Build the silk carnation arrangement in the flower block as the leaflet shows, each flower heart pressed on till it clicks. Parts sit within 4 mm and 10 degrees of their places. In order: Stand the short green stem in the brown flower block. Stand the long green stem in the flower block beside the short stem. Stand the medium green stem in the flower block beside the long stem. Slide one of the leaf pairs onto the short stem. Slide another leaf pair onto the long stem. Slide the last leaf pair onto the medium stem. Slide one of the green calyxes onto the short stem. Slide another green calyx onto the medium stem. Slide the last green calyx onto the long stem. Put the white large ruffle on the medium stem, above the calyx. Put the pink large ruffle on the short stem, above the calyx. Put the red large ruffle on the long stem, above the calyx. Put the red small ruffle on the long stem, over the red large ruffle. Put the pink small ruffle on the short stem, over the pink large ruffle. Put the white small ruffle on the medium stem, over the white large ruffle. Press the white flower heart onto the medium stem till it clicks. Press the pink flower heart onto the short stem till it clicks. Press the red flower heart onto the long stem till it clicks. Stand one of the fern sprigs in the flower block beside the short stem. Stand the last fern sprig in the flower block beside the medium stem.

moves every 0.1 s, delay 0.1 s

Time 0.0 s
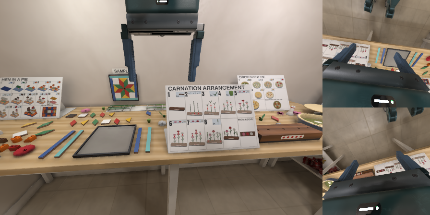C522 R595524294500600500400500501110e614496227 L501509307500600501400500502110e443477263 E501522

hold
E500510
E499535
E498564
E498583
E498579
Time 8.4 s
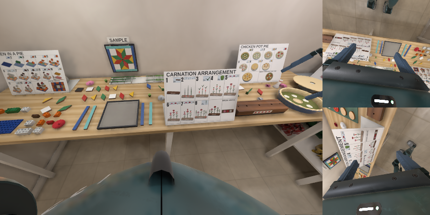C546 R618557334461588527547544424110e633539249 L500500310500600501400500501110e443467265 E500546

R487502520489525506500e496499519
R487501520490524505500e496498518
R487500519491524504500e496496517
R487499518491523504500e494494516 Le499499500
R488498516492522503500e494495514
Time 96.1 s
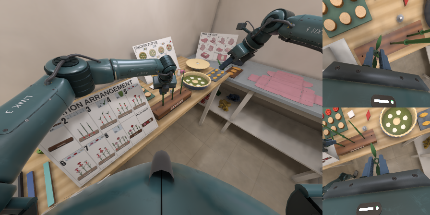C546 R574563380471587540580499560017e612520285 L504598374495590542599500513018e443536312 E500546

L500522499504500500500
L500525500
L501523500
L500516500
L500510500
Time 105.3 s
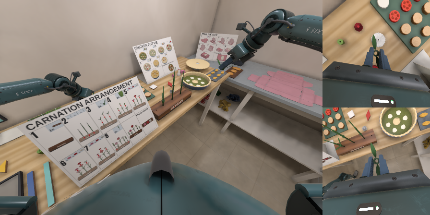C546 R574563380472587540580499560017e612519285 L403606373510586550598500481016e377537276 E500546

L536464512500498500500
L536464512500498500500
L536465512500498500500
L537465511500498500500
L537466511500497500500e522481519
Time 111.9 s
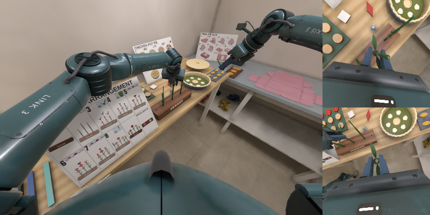C546 R574563380471587540580499560017e612519285 L520592388514586549596500472028e457534311 E500546

R499500500 L500498499
R492502503500503500500 L498490495
R482503506500506500500 L495481490
R470505509500509500500 L485472487
R463506512500511500500 L476467486
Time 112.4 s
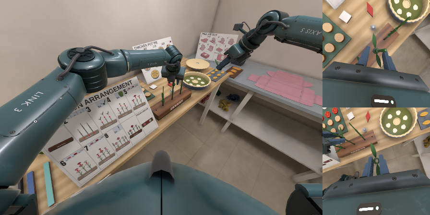C546 R570564381473587541583499556017e610519287 L519587386514586549596500472036e453531311 E500546

R458508513500512500500 L466466487
R457508514500513500500 L461468489
R457508514500513500500 L458469490
R458508513500513500500 L458469490
R459508513501513500500 L458468490e462481486
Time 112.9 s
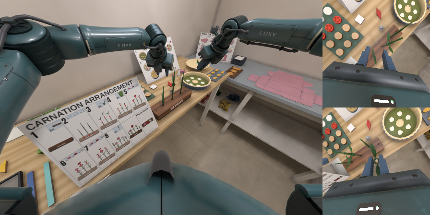C546 R548568388483587546593499536017e596515297 L501570379514586549596500472036e431518309 E500546

R461507512501512500500 L458469490
R470506509500510500500 L457470490
R479504506500507500500 L455473491
R490502503 L453479493499499500500
L451486494499498500500
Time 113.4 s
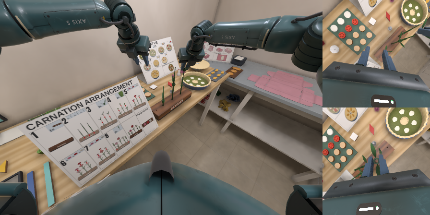C546 R529572394493587549599498517017e578515305 L477553374514586549596500472036e410511299 E500546

R500500500500500500500 L449497496500497500500
L449509498500496500500
L452521502499496500500e474511483
L456529504499496501503
L460534505500495501500
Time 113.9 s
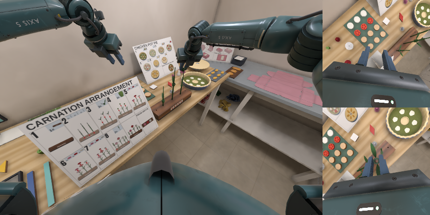C546 R529572394494587549599498516017e577515306 L450554372512586550597500478036e393514289 E500546

L463538506500495500500
L464539507500495500500
L464539507500495500500
L464539506500496500500
L465539506500496500500
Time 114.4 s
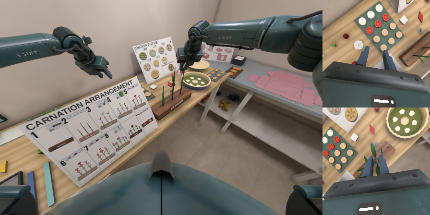C546 R529572394493587549599498516017e577515305 L429574376507586550599500487039e385524285 E500546

L465539507500495500500
L464539507500495500500e496513497
L465539506500495500500e498512499
L467536506501496501500
L474529505501497501500
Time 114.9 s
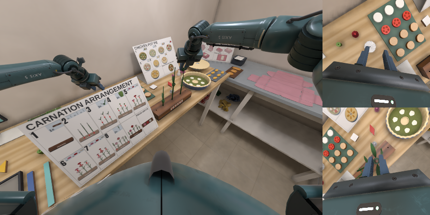C546 R529572394493587549599498516017e577515306 L409596380503586550600499495039e382533283 E500546

L482520503500497500500
L491510501
hold
L500500500
hold
R501500502
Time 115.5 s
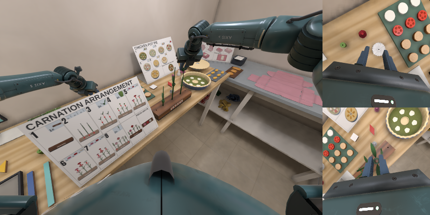C546 R529572394493587549599498516017e577515306 L401605382501586551600500499039e382537283 E500546

R504500510
R507501518500501500500
R508504520
R507507517501501500500
R505508511504501500500
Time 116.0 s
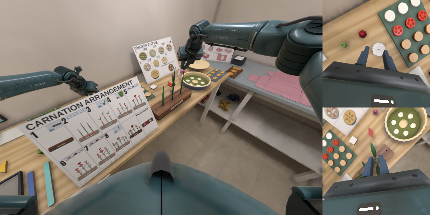C546 R531572400494587549599499515017e573519308 L401605382500586551600500499039e382537283 E500546

R502509504507501500500
R501509500511500501500
R500509498513500502500e518491493
R500512498509500502500e511494495
R500514498504500502500
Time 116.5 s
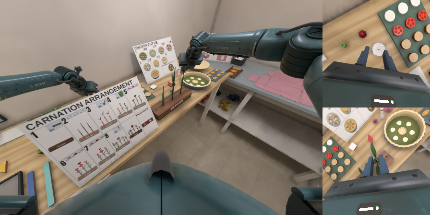C546 R532577403493578562599498514017e577519307 L401605382500586551600500499039e382537283 E500546

R500514499502500501500
R500513499
R500511500
R500509500
R501508500
